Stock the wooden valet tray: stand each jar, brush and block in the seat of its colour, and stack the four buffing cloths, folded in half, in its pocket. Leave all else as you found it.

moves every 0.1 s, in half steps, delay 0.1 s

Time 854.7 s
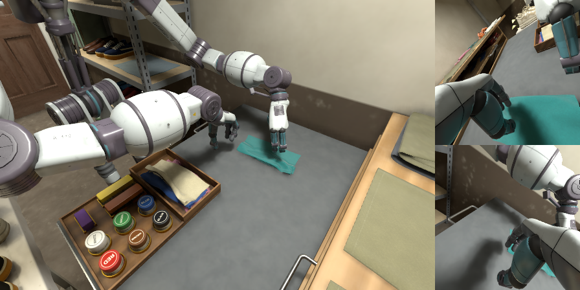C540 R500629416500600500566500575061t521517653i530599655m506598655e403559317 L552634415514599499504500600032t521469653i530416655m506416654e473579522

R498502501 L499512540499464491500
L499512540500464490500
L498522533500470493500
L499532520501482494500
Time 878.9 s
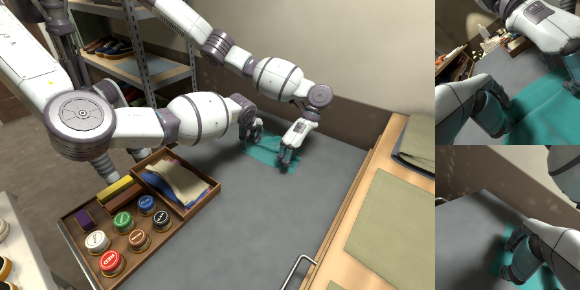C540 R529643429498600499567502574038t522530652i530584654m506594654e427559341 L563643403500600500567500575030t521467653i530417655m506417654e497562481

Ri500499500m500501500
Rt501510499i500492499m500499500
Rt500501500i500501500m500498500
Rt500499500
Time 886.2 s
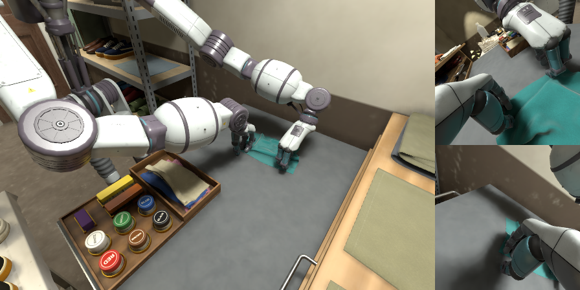C540 R520645421495600495567506574020t521537654i530577654m505578654e421561334 L561645402501600501567498574014t522460653i530425654m506425654e496563480

Ri500503501
hold
R498508497 L499508498
R495508493 L495508496t500498499i500499500
R491508491i500503501 L491508491t500494499i500502500m500501500
R488506486m501500500 L488508486t500493498i500503499m500502499
R485506481 L486508483t501493498i500502499
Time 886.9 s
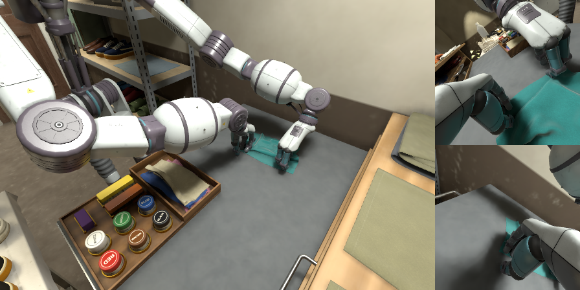C540 R519645420496600495567506574022t521537654i530580655m505579654e420561333 L560646401501600502567498574011t522458652i530427653m506426654e496563480

R481508479i500498500m500499500 L482506481m500501500
R480508478i500495499 L480508478t500497500i500499501m500500501
R478508476497500502500i500493499 L480506478
R478508476i500491498 L480508478500500500500
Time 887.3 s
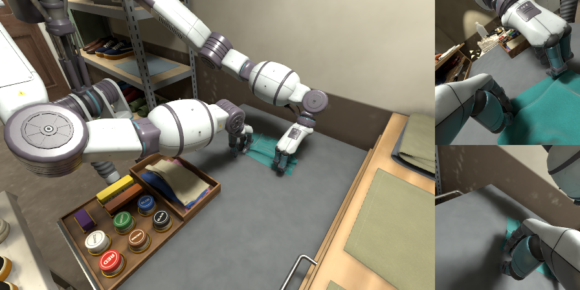C540 R517645417496600496567506574024t522538654i530585656m506579654e417561330 L557646398501600502567498574002t522453651i530431652m506429653e495565480

R480506478i500492498 L480510478t500499500
R482506481i500493498 L482510481500500500500t500499500
R486504483i500497499 L483510483500500500500t500499500i500498501
R492504489i500499500 L485510486i500498501
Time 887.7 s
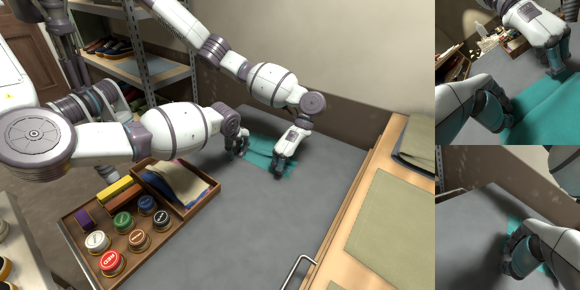C540 R513645413495600494567507574020t522538654i530576654m506578654e414560326 L554646394502600502567497574009t522458653i530430653m506428654e494566480

R494504492i500501500 L489510491t500496499
L494510495
Ri500501500 Li500497501
hold
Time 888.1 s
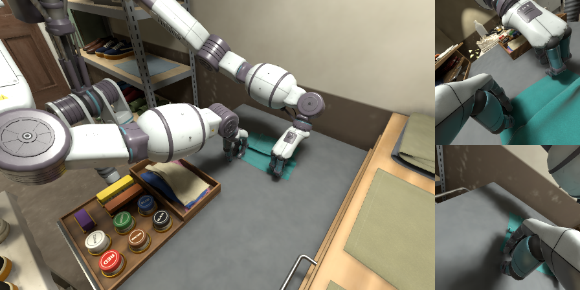C540 R512645411495600494567507574020t522538654i530577654m506578654e412560325 L553645393503600503567496574012t521461654i529430653m506428654e493567480

Ri500501501 Lt500495499
hold
R499506498
R498508497 L495510496t500495499
R494508492 L493508493
R491508487i500502500 L489508488
R486508483i500501500 L486510483
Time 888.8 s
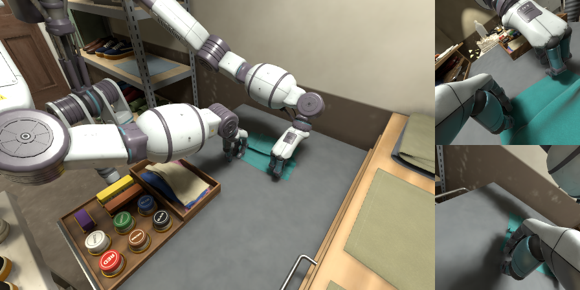C540 R511645411495600495567507574021t522538654i530579655m506578654e412560325 L552645392503600503567496574013t521462654i529429654m506428654e493567480

R483508480 L482508481
R482508478i500496499 L481508479
R482508478i500495499 L481508479t501495499
R482508478 L482508481
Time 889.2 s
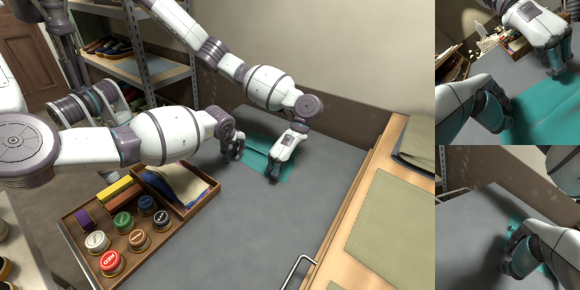C540 R508645408495600495567507574022t522538654i530582655m506578654e409560322 L549645389503600503567496574012t521461654i529429654m506428654e492568479

R481508479i500495499 L482510481
R481506479i500495499 L481510479
R481506479 L480510478
R483506480 L480510478
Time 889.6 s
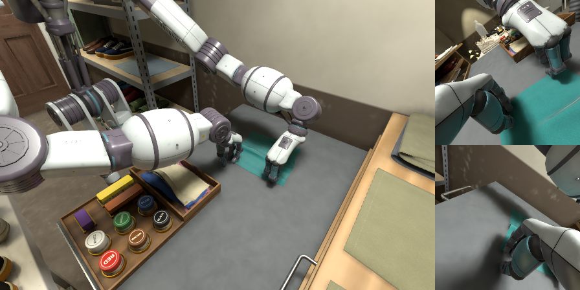C540 R505645404495600495567507574020t522538654i530578654m506578654e406560319 L546645386503600503567496574012t521461654i529429654m506428654e491569478

R485506481i500497500 L481510479
R485508481i500498500 L480510482
R486508483 L482510485
R487508485 L486510488
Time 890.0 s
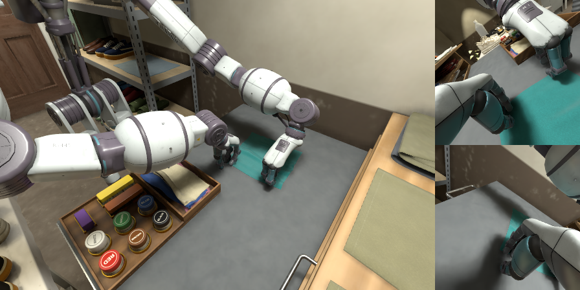C540 R502645401495600495567507574020t522538654i530578655m506578654e402559316 L543645382503600503567496574012t521461654i529429654m506428654e490570476

R489510488 L490510490
L491510491
hold
Ri500497499
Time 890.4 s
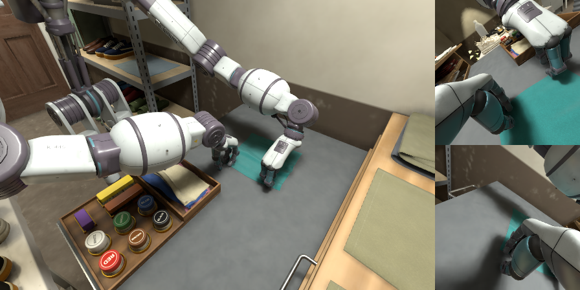C540 R501645400496600495567507574021t522538654i530579655m506578654e401559315 L542645381503600503567496574014t521463654i529429654m506428654e489570476

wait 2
R497504495 L496504498
R497496495i500496499 L496498498
R498484497 L498484497
R499470498500500500500i500499499 L500472497
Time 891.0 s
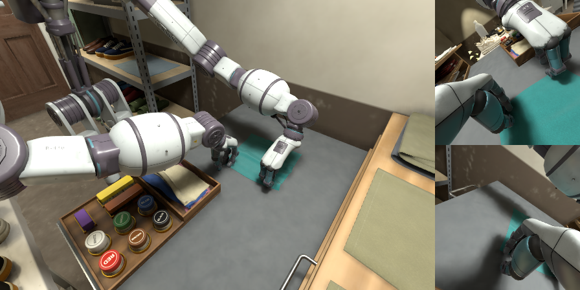C540 R500645399495600495567507574019t522538654i530576654m506578654e400559315 L541645380502600503567497574010t521458653i529428654m506428654e489571476

R500470500i500502500 L502470499t500501500i500498500m500497500
R498482501i500503501 L500484503t500502500i500498500
hold
hold
